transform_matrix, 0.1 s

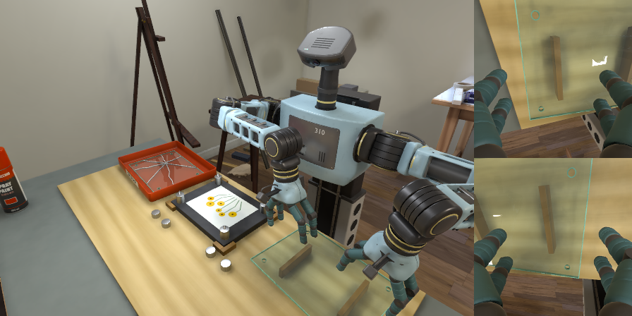R 406 159 119, 2 21 -98, -9 -97 -21, 98, tips 18 -57 131, 19 57 131, -19 57 131, -19 -57 131. L 423 374 120, -2 -20 -98, -8 -97 21, 98, tips 19 57 131, 19 -57 131, -19 -57 131, -19 57 131. Base. Camera 871 495 613, -58 -67 -47, -75 66 -2
right matrix: 0.996 -0.089 0.016 0.406 -0.090 -0.974 0.206 0.159 -0.003 -0.206 -0.978 0.119; gripper: 0.098; thumb: 0.018 -0.057 0.131; index: 0.019 0.057 0.131; middle: -0.019 0.057 0.131; ring: -0.019 -0.057 0.131
left matrix: 0.996 -0.085 -0.016 0.423 -0.086 -0.975 -0.205 0.374 0.002 0.206 -0.979 0.120; gripper: 0.098; thumb: 0.019 0.057 0.131; index: 0.019 -0.057 0.131; middle: -0.019 -0.057 0.131; ring: -0.019 0.057 0.131
base: 0.000 0.000 0.000

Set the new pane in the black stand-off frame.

right matrix: 0.996 -0.088 0.016 0.405 -0.090 -0.975 0.205 0.162 -0.002 -0.205 -0.979 0.111; middle: -0.019 0.057 0.132; ring: -0.019 -0.056 0.131
left matrix: 0.996 -0.085 -0.016 0.421 -0.086 -0.975 -0.207 0.376 0.002 0.207 -0.978 0.112; ring: -0.019 0.058 0.131
